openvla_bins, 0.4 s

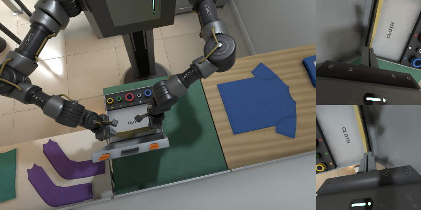R -221 140 856, 30 41 86, 20 85 -48, 2. L -36 103 866, -21 51 83, -20 -86 47, 2. Base. Camera 1008, -1 -29 -96

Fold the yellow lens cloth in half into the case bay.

125 121 151 132 127 128 4 126 121 151 132 128 128 5 128 128 128
